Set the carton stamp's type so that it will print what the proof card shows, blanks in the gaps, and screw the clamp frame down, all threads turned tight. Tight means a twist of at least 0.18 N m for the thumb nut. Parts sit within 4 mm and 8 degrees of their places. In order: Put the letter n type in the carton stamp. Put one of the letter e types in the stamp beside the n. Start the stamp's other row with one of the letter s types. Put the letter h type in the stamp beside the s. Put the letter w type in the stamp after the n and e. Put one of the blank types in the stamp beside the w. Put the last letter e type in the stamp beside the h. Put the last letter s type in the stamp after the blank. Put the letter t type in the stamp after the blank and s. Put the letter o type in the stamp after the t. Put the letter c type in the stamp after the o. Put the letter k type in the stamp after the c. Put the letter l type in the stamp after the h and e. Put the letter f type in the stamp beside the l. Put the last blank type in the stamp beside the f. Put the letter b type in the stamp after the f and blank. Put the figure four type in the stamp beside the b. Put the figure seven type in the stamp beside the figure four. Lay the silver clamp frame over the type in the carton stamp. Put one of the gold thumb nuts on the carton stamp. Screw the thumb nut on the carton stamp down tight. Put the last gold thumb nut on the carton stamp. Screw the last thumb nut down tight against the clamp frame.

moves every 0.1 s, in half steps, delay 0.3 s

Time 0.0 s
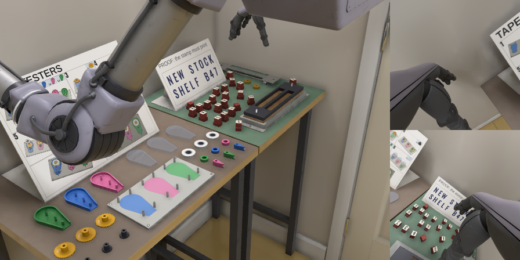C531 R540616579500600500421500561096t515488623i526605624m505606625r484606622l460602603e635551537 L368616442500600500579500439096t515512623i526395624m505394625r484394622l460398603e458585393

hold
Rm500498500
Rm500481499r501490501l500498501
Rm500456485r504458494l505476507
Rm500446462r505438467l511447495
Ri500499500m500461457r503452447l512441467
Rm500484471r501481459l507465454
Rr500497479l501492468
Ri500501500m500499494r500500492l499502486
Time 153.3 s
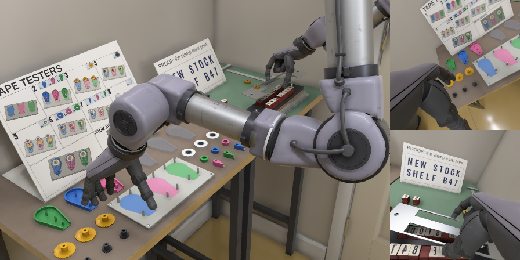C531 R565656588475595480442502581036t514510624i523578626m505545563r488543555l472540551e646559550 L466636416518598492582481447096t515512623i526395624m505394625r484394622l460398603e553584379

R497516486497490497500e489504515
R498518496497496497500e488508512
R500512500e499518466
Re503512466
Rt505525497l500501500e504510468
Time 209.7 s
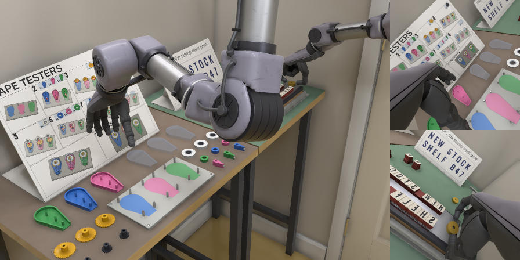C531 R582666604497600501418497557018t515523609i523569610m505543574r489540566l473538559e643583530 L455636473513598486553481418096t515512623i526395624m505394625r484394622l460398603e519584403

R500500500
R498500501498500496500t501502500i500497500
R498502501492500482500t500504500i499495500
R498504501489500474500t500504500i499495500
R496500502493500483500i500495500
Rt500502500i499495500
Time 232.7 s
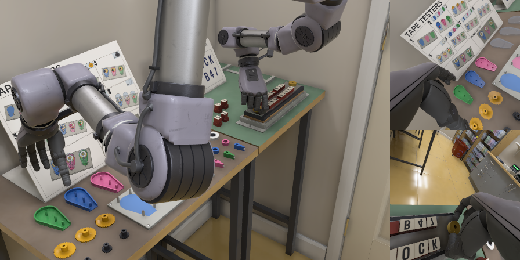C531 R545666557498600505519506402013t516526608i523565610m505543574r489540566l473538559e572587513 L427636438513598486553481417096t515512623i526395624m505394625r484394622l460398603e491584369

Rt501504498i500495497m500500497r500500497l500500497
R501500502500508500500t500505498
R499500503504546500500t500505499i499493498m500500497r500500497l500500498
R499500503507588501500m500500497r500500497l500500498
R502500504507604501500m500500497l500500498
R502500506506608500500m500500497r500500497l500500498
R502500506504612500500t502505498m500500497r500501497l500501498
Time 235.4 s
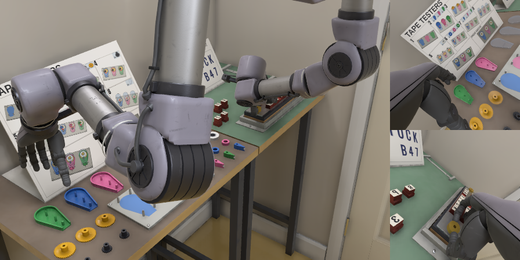C531 R547667557503599510558490581011t515527607i522562610m505545563r488542556l472539551e578592473 L427636438513598486553481417096t515512623i526395624m505394625r484394622l460398603e491584369

R500500500495610504500
R498500501497612508500
R498498501497594508500
R500498500495552504500
hold
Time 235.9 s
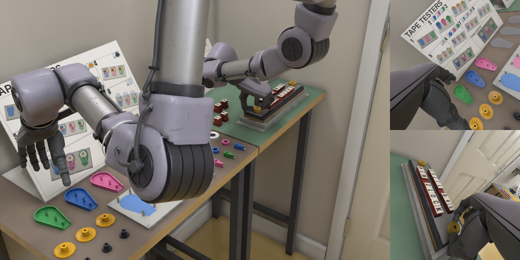C531 R546667556507600502599493490011t515527608i522562610m505545563r488543556l472540550e560590495 L427636438513598486553481417096t515512623i526395624m505394625r484394622l460398603e491584369

R500500500498502501500
hold
hold
R500498500t502503499i500496498
R500498500500492500500t500501500i500499500
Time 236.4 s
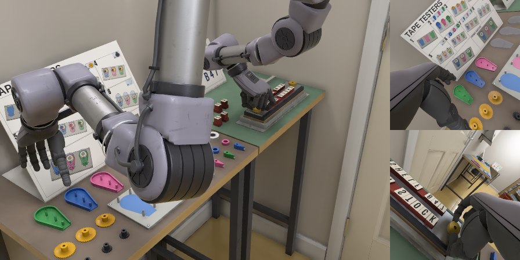C531 R546666556503600499586497449011t514527608i522562610m505545563r488543556l472540550e559588505 L427636438513598486553481417096t515512623i526395624m505394625r484394622l460398603e491584369

R503498501498454496500t500499500i500501500
R503498501499414492500
R502500499501396491500t500499499i500501499
R504500498503390492500t500498500
R504502498504390494500t500495500i501504500
R504502500503388497500i500506500m500499505r500498504l500498504
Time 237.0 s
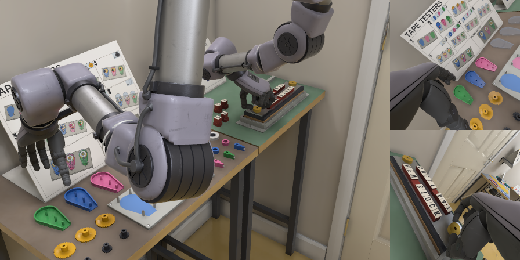C531 R546666557507600500599493491013t515526608i522563610m505545563r488543556l472540550e559589498 L427636439513598486553481417096t515512623i526395624m505394625r484394622l460398603e491584369

R503500501503392501500t501497500m500498507r500497506l500499504
R503500503501392502500t501501500m500499507r500498507l500499505
R502500504497390503500t501503500m500500506r500499505l500499505
R502500504495392504500r500500504
R499498503494400502500l500499503
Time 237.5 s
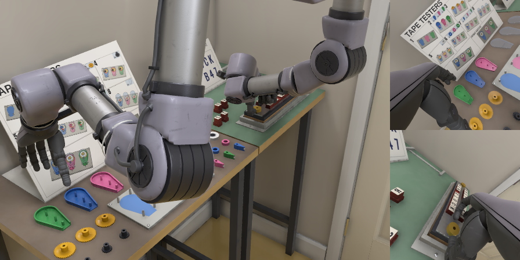C531 R547666557505600509557490581020t515521608i523569610m505543569r489540561l473539554e575592475 L427636438513598486553481417096t515512623i526395624m505394625r484394622l460398603e491584369

R499498503494408500500m500501501
R497498503493418499500
R497498503492416497500m500500501
R497498503494416496500
R496498502493412494500
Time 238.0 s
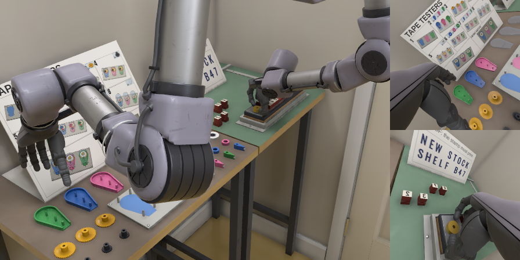C531 R547666558499600504468496595018t516524608i523569610m505544574r489540566l473537559e598589471 L427636438513598486553481417096t515512623i526395624m505394625r484394622l460398603e491584369

R496500500492408492500
R494498500494398492500
R496498500497394493500
R495498498498392494500
R495498498498390494500
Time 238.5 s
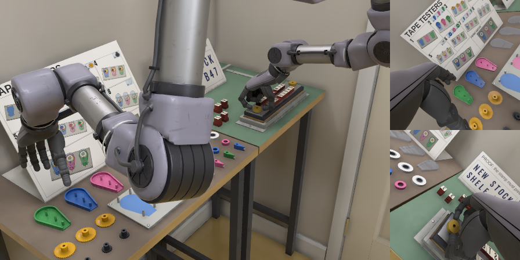C531 R546666558506600500408506539018t516524608i523569610m505543574r489540566l473537559e609587487 L427636438513598486553481417096t515512623i526395624m505394625r484394622l460398603e491584369

R495498498498390496500
R497498497499388498500
R498498494497390499500
R498500496494388500500
R498500496491388499500
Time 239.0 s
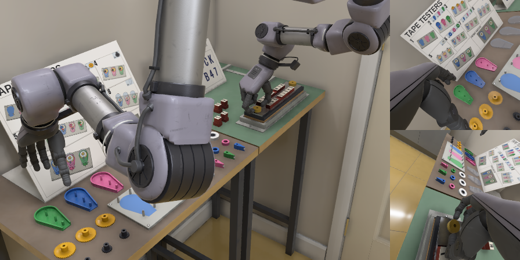C531 R546666558508599509420512442018t516524608i523569610m505543574r489540566l473537559e601587506 L427636439513598486553481417096t515512623i526395624m505394625r484394622l460398603e491584369

R498498496490392498500
R498498494492414497500
R497498497495460498500
hold
hold
